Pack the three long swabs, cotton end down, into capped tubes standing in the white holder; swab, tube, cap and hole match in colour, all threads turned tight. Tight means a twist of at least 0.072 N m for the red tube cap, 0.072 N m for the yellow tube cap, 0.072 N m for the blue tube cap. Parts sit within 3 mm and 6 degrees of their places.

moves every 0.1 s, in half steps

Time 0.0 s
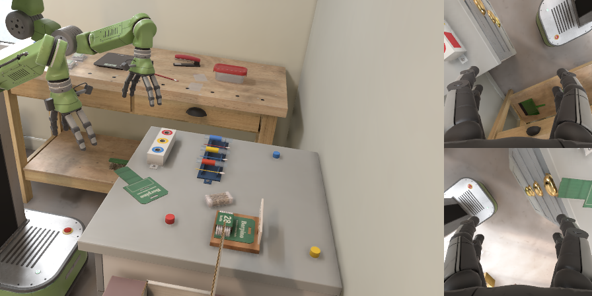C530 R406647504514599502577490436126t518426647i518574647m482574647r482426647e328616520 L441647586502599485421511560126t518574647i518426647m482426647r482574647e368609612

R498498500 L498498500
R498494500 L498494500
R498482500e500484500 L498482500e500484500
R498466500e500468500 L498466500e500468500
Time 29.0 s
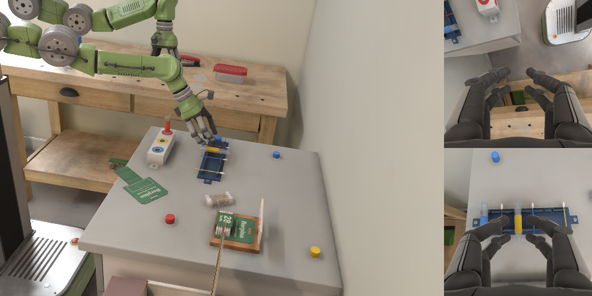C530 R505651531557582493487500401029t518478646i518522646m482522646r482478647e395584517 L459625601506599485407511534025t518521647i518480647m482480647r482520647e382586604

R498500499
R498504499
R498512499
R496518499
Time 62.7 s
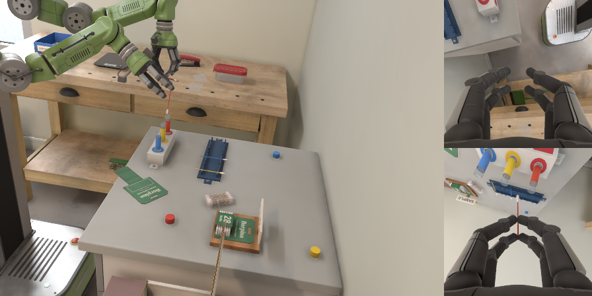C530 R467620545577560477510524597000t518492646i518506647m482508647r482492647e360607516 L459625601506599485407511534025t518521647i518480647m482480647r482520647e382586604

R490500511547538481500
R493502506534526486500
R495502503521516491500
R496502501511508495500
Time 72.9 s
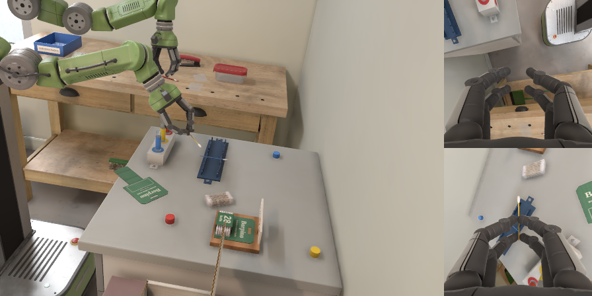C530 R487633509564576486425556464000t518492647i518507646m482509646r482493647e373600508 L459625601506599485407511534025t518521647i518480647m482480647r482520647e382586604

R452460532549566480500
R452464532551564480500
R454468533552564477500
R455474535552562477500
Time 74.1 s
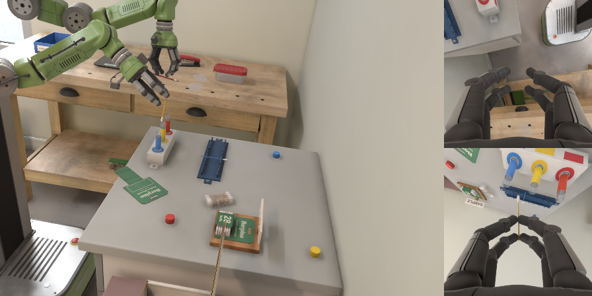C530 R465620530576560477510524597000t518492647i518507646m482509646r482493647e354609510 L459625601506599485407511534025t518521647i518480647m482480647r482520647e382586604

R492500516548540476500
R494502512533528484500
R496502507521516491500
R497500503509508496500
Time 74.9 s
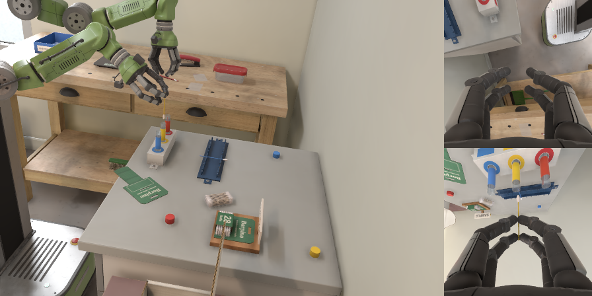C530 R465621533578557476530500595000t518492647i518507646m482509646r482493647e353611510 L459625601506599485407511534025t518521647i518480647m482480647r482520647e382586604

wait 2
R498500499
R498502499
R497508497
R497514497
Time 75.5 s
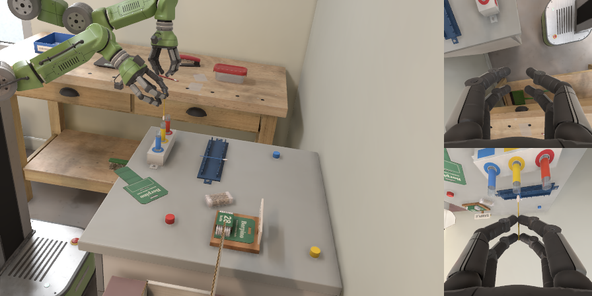C530 R465622532578557476530500596000t518492647i518507646m482509646r482493647e353611510 L459625601506599485407511534025t518521647i518480647m482480647r482520647e382586604

R497520497
R497526497
R496536499
R498542500
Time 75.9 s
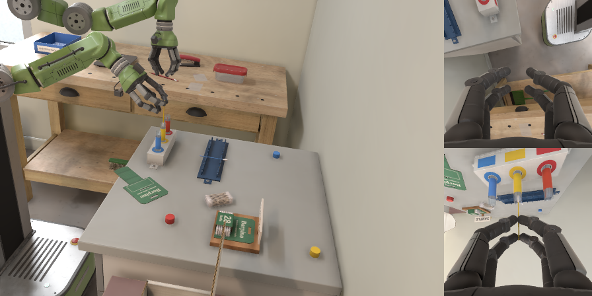C530 R464628532578557476530500595000t518492647i518507646m482509646r482493647e351612509 L459625601506599485407511534025t518521647i518480647m482480647r482520647e382586604

R498546500
R498546500500500500500
R496546499
R498540499500500502500
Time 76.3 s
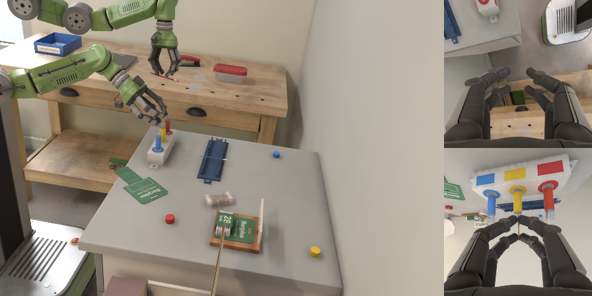C530 R464638532578557475530500595000t518492647i518507646m482509646r482493647e350614508 L459625601506599485407511534025t518521647i518480647m482480647r482520647e382586604

R498528499
R498518500
R498508500
hold
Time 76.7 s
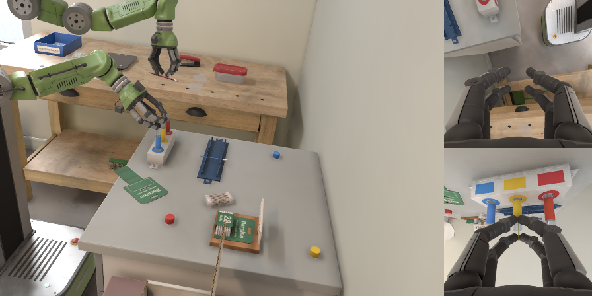C530 R465643532578558476530500595000t518492647i518507646m482509646r482493647e350615508 L459625601506599485407511534025t518521647i518480647m482480647r482520647e382586604

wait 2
Rt500499500m500499500r500501500
Rt500498500i500502500m500501500r500499500
Rt500496500i500505500m500502500r500496500
Rt500496500m500503500r500495500
Ri500504500
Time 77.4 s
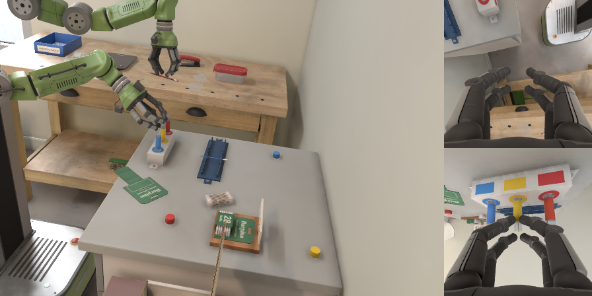C530 R464643532578558476530500595006t518489647i518510646m482511646r482490647e350615508 L459625601506599485407511534025t518521647i518480647m482480647r482520647e382586604

hold
hold
hold
hold
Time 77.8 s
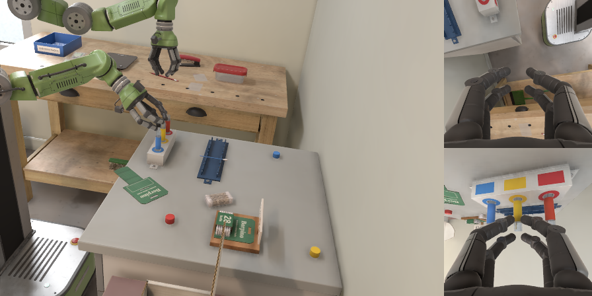C530 R464643532578558476530500595009t518487647i518512646m482513646r482488647e350615508 L459625601506599485407511534025t518521647i518480647m482480647r482520647e382586604

hold
hold
hold
hold
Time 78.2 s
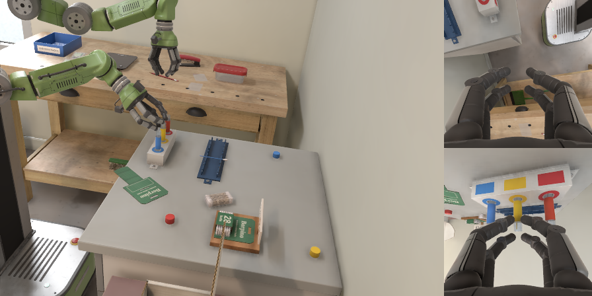C530 R464643532578558476530500595009t518487647i518512646m482513646r482488647e350615508 L459625601506599485407511534025t518521647i518480647m482480647r482520647e382586604

R501486498498498500500t500498500i500503500m500502500r500497500
R505472497496496501500
R513460493487490505500t500498500m500502500
R520454487476480512500
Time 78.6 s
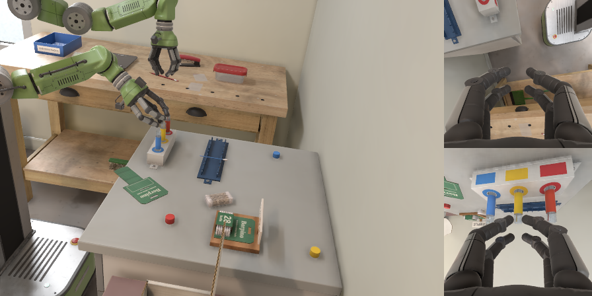C530 R466639532578558476528503596013t518486647i518514646m482514646r482486647e351614509 L459625601506599485407511534025t518521647i518480647m482480647r482520647e382586604

R528462481458464522500
R534474478443452528500
R535488475433442530500
R537500475430434533500
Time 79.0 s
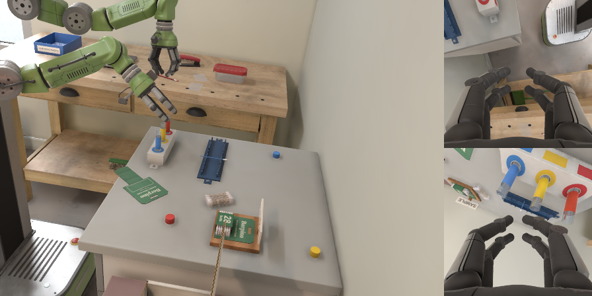C530 R473632527574564478490543590014t518485647i518515646m482515647r482485647e358610511 L459625601506599485407511534025t518521647i518480647m482480647r482520647e382586604

R542508476430430533500
R544514477432430532500
R546518479433428530500
R549522480435424530500
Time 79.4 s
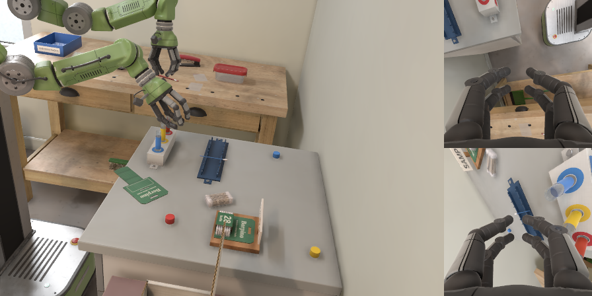C530 R483636522568570481440569540014t518485647i518515646m482515647r482485647e368606512 L459625601506599485407511534025t518521647i518480647m482480647r482520647e382586604

R550526484437422527500
R551528488436422525500
R547530491438420525500
R544530494440418524500
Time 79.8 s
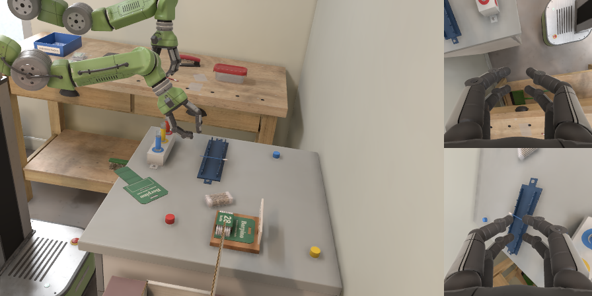C530 R494642520563576485424557468014t518485647i518515646m482515647r482485647e379601512 L459625601506599485407511534025t518521647i518480647m482480647r482520647e382586604

R538532497441416522500
R533530502443416520500
R524526505446418517500
R518522508452424515500
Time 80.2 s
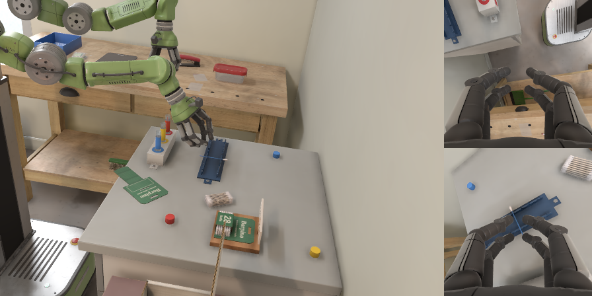C530 R501648520559580489450526417014t518485647i518515646m482515647r482485647e389596512 L459625601506599485407511534025t518521647i518480647m482480647r482520647e382586604

R510516508463440511500
R503510505477460505500
R499504502486478503500
R498498500494490501500
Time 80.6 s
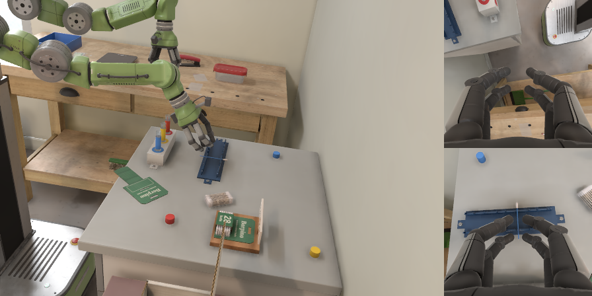C530 R504652522557582492486500401014t518485647i518515646m482515647r482485647e392594513 L459625601506599485407511534025t518521647i518480647m482480647r482520647e382586604

hold
hold
hold
R498502499
R498506499500498500500
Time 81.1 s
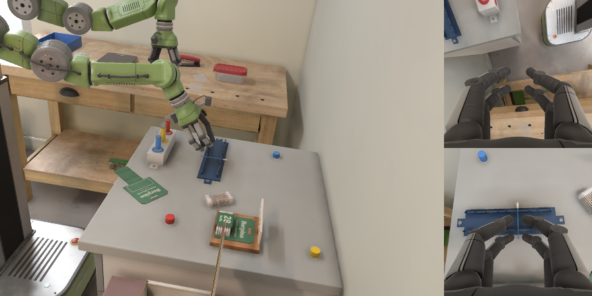C530 R504652522557582493487500401014t518485647i518515646m482515647r482485647e392594513 L459625601506599485407511534025t518521647i518480647m482480647r482520647e382586604

R498512499
R498518499
R498524499502498500500
R498526499
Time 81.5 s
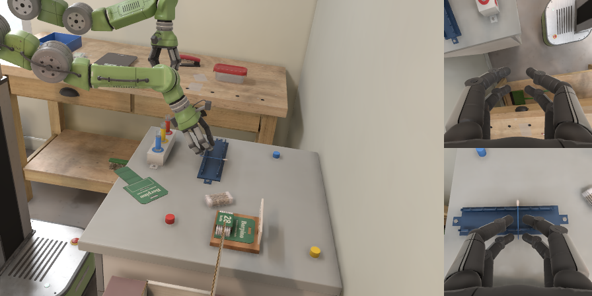C530 R504656522557582494489500401014t518485647i518515646m482515647r482485647e392595512 L459625601506599485407511534025t518521647i518480647m482480647r482520647e382586604

R498522499
R498518499
R498512499
R498508499
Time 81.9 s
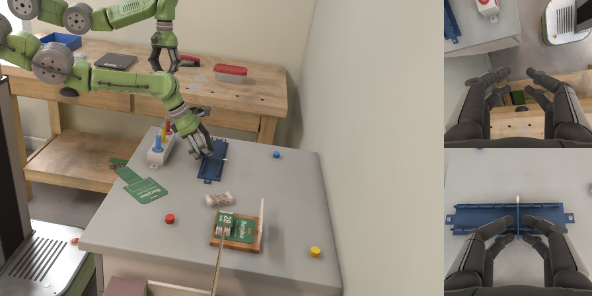C530 R504660522557582494489500401014t518485647i518515646m482515647r482485647e393596512 L459625601506599485407511534025t518521647i518480647m482480647r482520647e382586604

hold
hold
Rt500503500i500498500m500497500r500504500
Rt500505500i500496500m500495500r500506500
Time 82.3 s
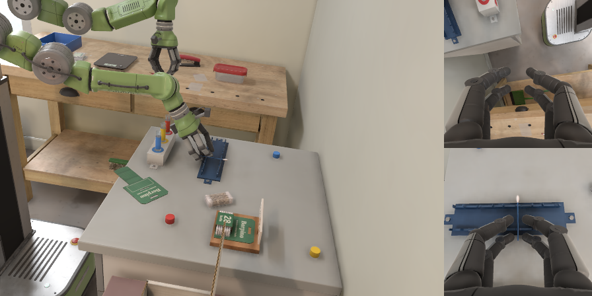C530 R504661522557582494489500401012t518487647i518514646m482514647r482486647e393596512 L459625601506599485407511534025t518521647i518480647m482480647r482520647e382586604

Rt500505500i500496500
Rt500505500i500495500m500495500r500506499
Rt500505500i500495500m500495500r500506499
Rt500505500i500495500m500495500r500505500
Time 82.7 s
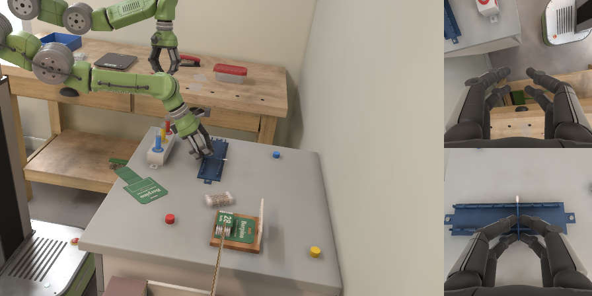C530 R504661522557582494489500401000t518493647i518509647m482509647r482493647e393596512 L459625601506599485407511534025t518521647i518480647m482480647r482520647e382586604

Ri500495500m500499500r500501500
Rt500501500i500499500m500497499r500502499
Rt500501499i500499499
hold
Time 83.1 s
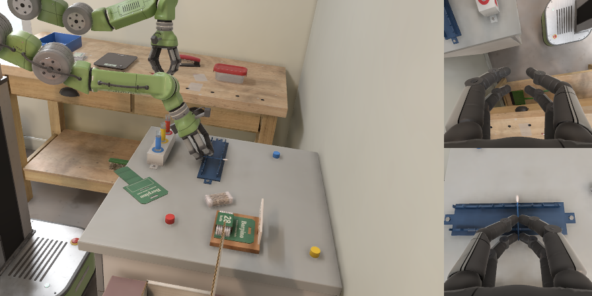C530 R504661522557582494489500401000t518494647i518508647m482508647r482493647e393596512 L459625601506599485407511534025t518521647i518480647m482480647r482520647e382586604

hold
R496486499502502500500
R491472498504506499500
R486456495511518495500
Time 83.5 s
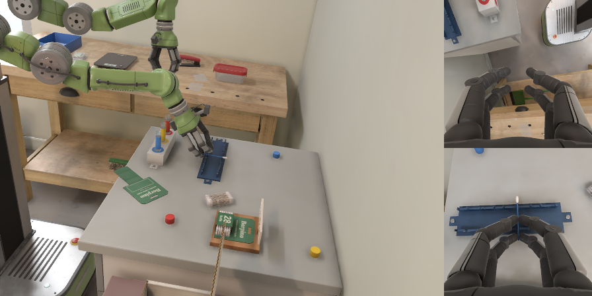C530 R503657521558582494486503401000t518494647i518508647m482508647r482492647e392596512 L459625601506599485407511534025t518521647i518480647m482480647r482520647e382586604

R482444492519532493500
R473438488531548491500
R468438485540560488500
R461444484544566486500
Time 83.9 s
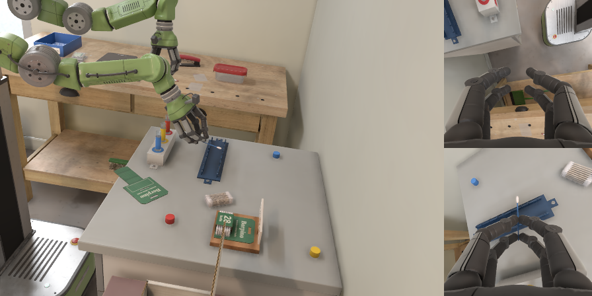C530 R498644519561579492452528417000t518494647i518508647m482508647r482492647e384598511 L459625601506599485407511534025t518521647i518480647m482480647r482520647e382586604

R457446483546568485500
R453452484547568483500
R452454487549566482500e451512493
R450458489551566482500e453510493
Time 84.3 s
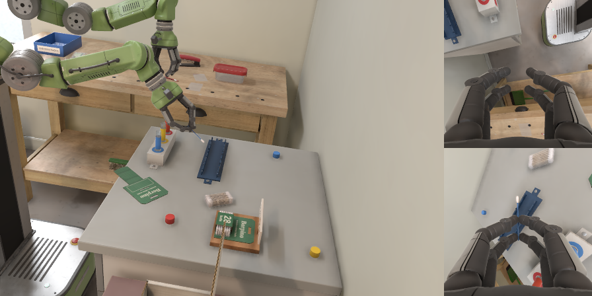C530 R488634516566574488427558463000t518494647i518508647m482508647r482492647e373601510 L459625601506599485407510534025t518521647i518480647m482480647r482520647e382586604

R449460492551564482500e454512494
R447466494553564479500e454516494
R449466493553564479500e452514495
R450470495555562479500
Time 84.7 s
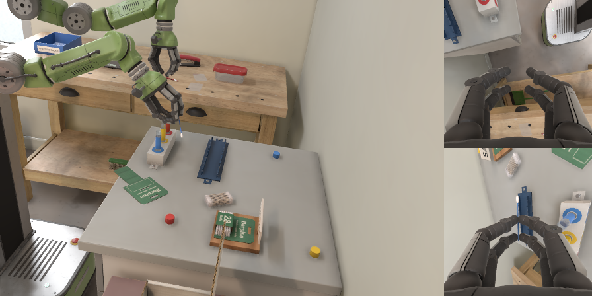C530 R477626514570570484434571523000t518494647i518508647m482508647r482492647e362604508 L459625601506599485407511534025t518521647i518480647m482480647r482520647e382586604

R452474499554560477500
R455480500556560477500
R459482501556558477500
R464486504558556476500
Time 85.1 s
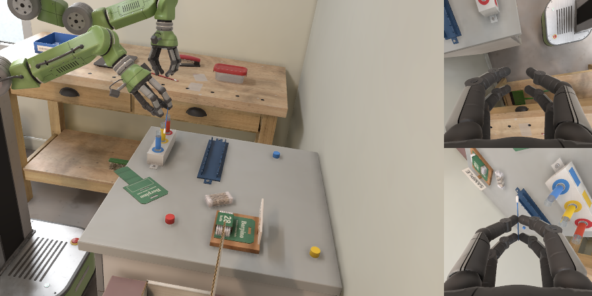C530 R469622514573565481462563568000t518494647i518508647m482508647r482492647e353607507 L459625601506599485407511534025t518521647i518480647m482480647r482520647e382586604

R469490507558556476500
R473494508560554476500
R479494507560552474500
R483498508554548477500
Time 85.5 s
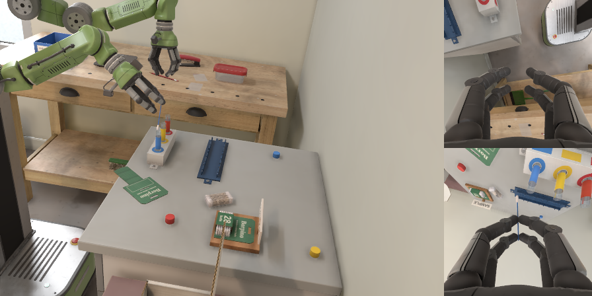C530 R464620516577560478510524597000t518494647i518508647m482508647r482492647e348610506 L459625601506599485407511534025t518521647i518480647m482480647r482520647e382586604

R488502509547540481500
R493502506534528486500
R497500503521518491500
R498500500509508496500
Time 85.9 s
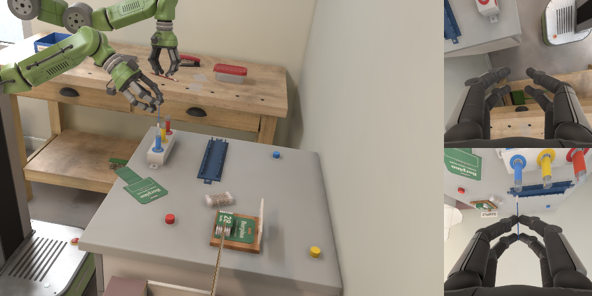C530 R463621517578558476529501596000t518494647i518508647m482508647r482492647e346612505 L459625601506599485407511534025t518521647i518480647m482480647r482520647e382586604

R498502500503502497500
hold
R496498499500500500500
hold
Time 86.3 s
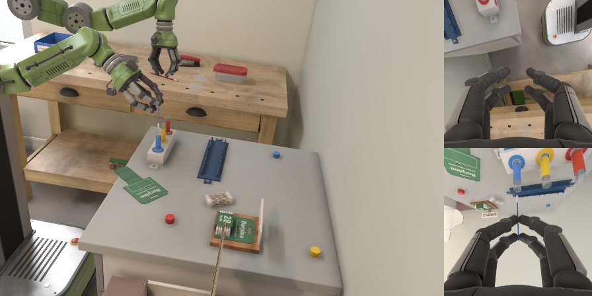C530 R463621517578557476529500596000t518494647i518508647m482508647r482492647e346612505 L459625601506599485407511534025t518521647i518480647m482480647r482520647e382586604

hold
R498502500
R498504500
R498508500
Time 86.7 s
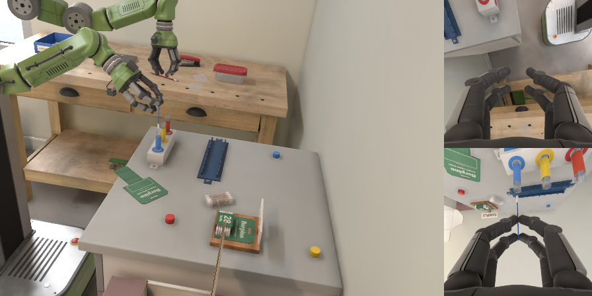C530 R463622517578557476529500596000t518494647i518508647m482508647r482492647e346612505 L459625601506599485407511534025t518521647i518480647m482480647r482520647e382586604

R498514499
R498522499
R498528499
R498534500
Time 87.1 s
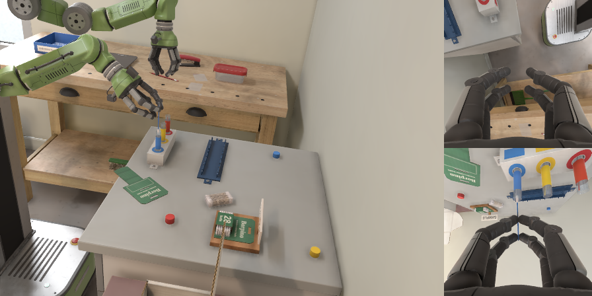C530 R463627517578557476529500596000t518494647i518508647m482508647r482492647e345613505 L459625601506599485407511534025t518521647i518480647m482480647r482520647e382586604

R498540500
R498546500500500502500
R498548500
R498544500
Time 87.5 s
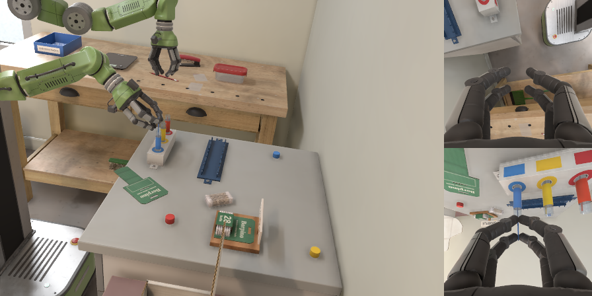C530 R463637517578558476530500595000t518494647i518508647m482508647r482492647e344614504 L459625601506599485407511534025t518521647i518480647m482480647r482520647e382586604

R498540500
R498528499500500500500
R498518499
R498508499
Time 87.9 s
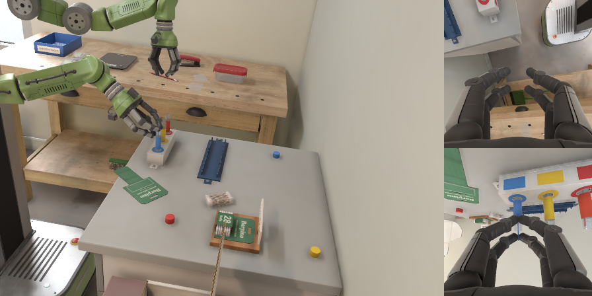C530 R463643517578558476530500595000t518494647i518508647m482508647r482492647e343615504 L459625601506599485407511534025t518521647i518480647m482480647r482520647e382586604

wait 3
Rt500500499m500498499r500502499
Rt500497500i500501500m500500499r500499499
Rt500495500i500503500m500503499r500496499
Rt500495500i500504500m500504499r500495500
